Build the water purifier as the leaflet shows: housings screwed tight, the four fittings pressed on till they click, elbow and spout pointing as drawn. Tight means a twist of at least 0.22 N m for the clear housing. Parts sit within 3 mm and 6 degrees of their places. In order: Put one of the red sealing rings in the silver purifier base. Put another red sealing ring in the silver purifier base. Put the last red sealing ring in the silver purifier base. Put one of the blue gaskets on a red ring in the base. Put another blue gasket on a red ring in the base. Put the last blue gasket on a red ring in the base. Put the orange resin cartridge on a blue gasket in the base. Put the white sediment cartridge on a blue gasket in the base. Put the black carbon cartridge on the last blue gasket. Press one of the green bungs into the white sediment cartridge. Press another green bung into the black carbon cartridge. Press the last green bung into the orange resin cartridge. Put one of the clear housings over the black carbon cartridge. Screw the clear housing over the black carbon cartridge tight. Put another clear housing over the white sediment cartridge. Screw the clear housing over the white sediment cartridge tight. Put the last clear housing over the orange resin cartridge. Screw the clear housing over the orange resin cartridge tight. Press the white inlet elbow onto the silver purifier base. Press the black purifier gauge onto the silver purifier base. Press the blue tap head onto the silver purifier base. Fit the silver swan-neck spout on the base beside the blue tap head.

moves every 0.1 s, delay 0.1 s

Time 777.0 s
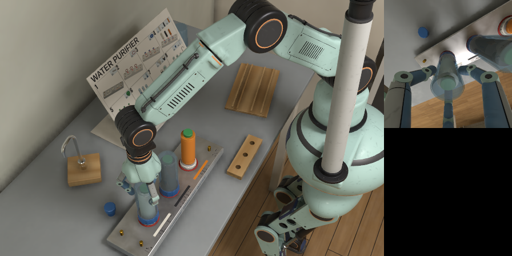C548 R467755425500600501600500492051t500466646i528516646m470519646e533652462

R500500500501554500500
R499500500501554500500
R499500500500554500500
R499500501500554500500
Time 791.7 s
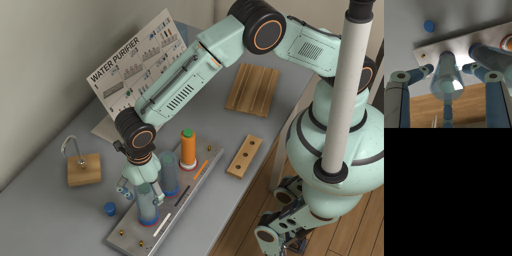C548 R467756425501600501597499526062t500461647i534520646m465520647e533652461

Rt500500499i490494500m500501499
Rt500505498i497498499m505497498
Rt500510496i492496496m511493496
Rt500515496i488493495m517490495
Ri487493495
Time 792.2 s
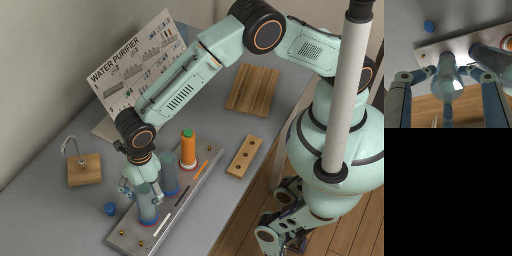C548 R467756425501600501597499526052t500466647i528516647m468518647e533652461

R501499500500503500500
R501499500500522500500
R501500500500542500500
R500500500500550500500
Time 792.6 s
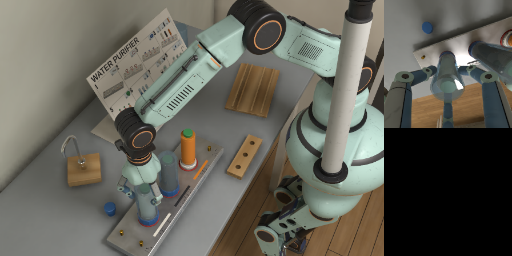C548 R467756424501600501599499512051t500467647i528516646m469518647e533652461

R500499500501551500500
R500499500501553500500
R500500500500552501500
R500500500500552501500i486493495m515488495
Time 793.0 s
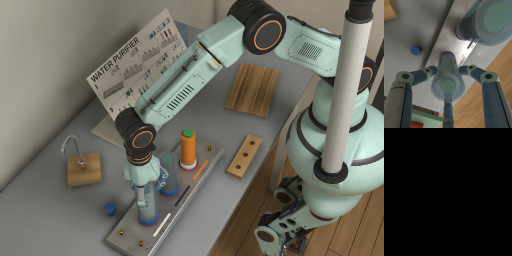C548 R467756424501600501579500439051t500467647i528516646m469519647e533652461

R500499500501552500500
R499499500501552500500
R499500501500552500500
R499499501500553500500
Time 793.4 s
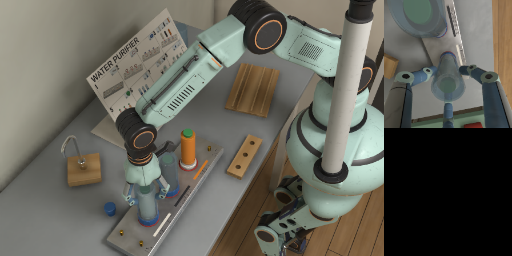C548 R467756424500600501513501401051t500467647i529517646m470519647e533652461

R499499501501552500500
R499500501501552500500
R499499501500553500500t500512496i484493495m513487495
R499499502500553500500
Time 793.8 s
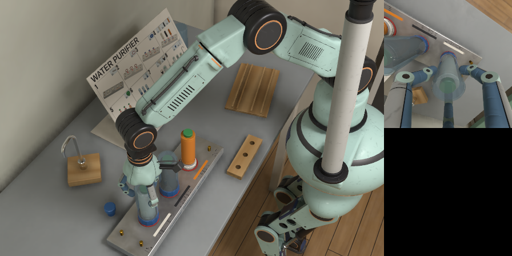C548 R468756424500600501439501421051t500468647i529516646m470519647e533652461

R499499502501552500500
R499499502501552500500
R499499502501553500500
R499499503500553500500
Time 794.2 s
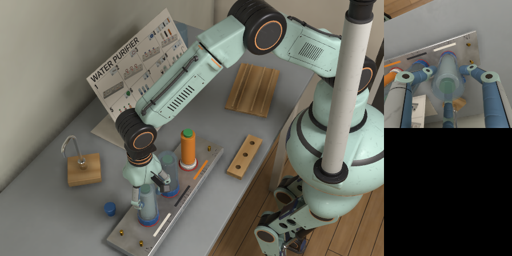C548 R467756424500600501401500488051t500467647i529516647m470518647e533652461

R500499503500552500500
R500499503501552500500i484495494m512488495
R500499503501551500500
R501499502501552500500
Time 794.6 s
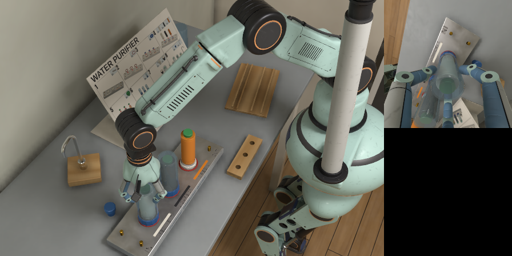C548 R467757424500600500422500563051t500466647i529515646m470517647e533652461

R501499502500552500500
R501499502500552500500
R501499502500550500500
R501499502501542500500
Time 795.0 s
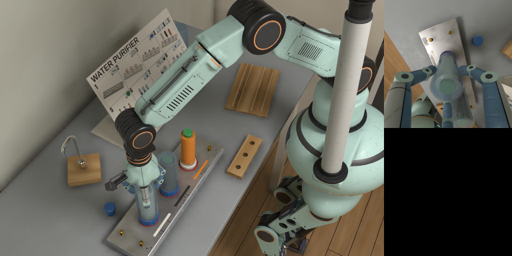C548 R467757424500600500490500599051t500466647i528516646m469516647e533652461

R501499501501532500500
R501499501500528500500i483498495m511487495
R500499502500528500500
R500499502500528500500i479502495m507484495
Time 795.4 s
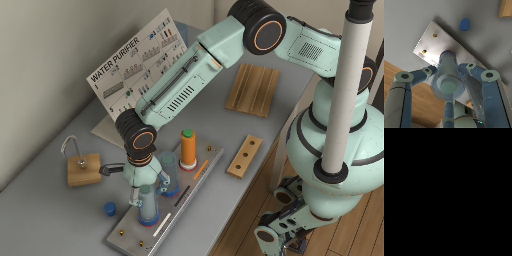C548 R467757424500600500541500591052t500466647i532512646m473519646e533652461

R500499501500526500500i481503496m506481495
R500499501501517500500
Ri482505496
hold
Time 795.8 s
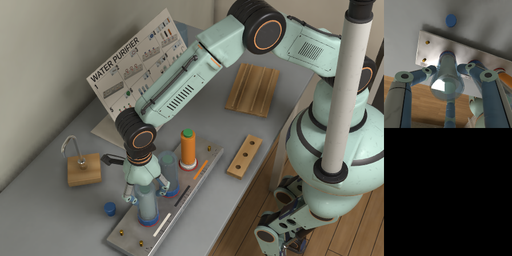C548 R467757424500600501568499574051t500466647i530511646m475523646e533652461

hold
Rt500507498i492500498m504491498
Rt500501500i500499500m501500500
Rt500498500i502501500m498501500
Rt500496500i503503500m495501500
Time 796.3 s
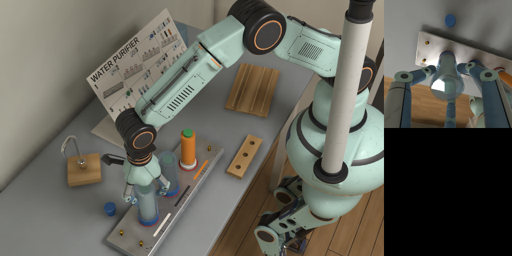C548 R467757424500600501568499573053t500464647i532510646m475525646e533652461

Rt500494499i505507500m492501500
Rt500495499i504507500m491498500
Rt500498499i502506500m494497500
Ri500504500m497496500
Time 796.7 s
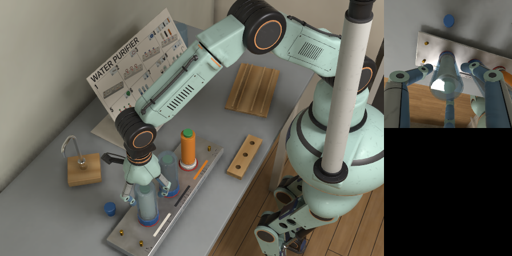C548 R467756425500600501569499572065t500458646i536517646m467524646e533652461

Rt500501500
hold
Rm500499500
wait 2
R500490500t500499500i501501500m499500500
R500479500
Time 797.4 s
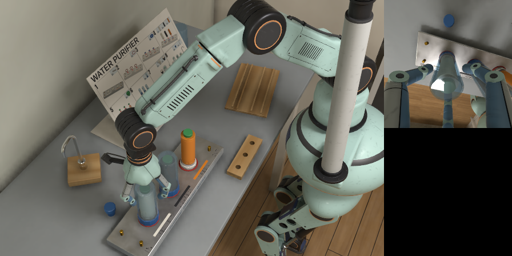C548 R467756425500600501570499572065t500459646i535520646m465521646e533652461

R500473500
R500470501
R501463507500501500500
R502459516500502499500
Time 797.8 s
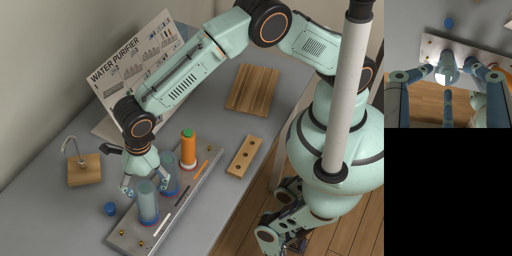C548 R467745425500600501570499572067t500458646i536520646m464521646e536648463

R502461530500503499500
R503469542500504500500
R504477549500504500500
R505482553500503500500
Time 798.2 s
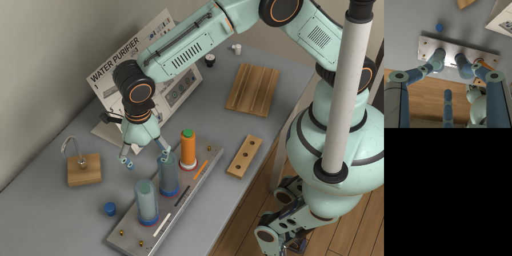C548 R468729437500600501573500569067t500458646i536521646m464521646e542639471

R505487553500503499500
R505490554501504499500
R505493554501504500500
R505494554501504500500
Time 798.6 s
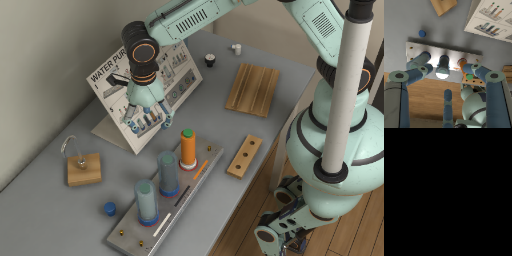C548 R470723460500600500576500565067t500458646i536521646m464521646e548632483

R506494554501504500500
R506495555500504500500
R506496555500504500500
R506497555501504499500
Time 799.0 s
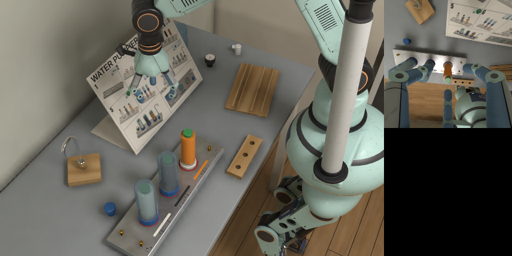C548 R473720485500600500580500560067t500458646i536521646m464521646e554629492

R506498554501504499500
R505498554501505500500
R506497555501505500500
R506497555501504500500
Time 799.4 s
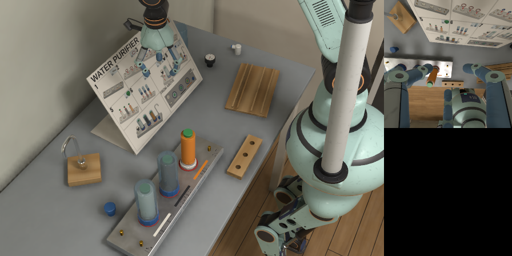C548 R476719509500600500584500554067t500458646i536521646m464521646e556628500

R506498555501504500500
R506499554501504500500
R507499555501504500500
R507498555501504500500
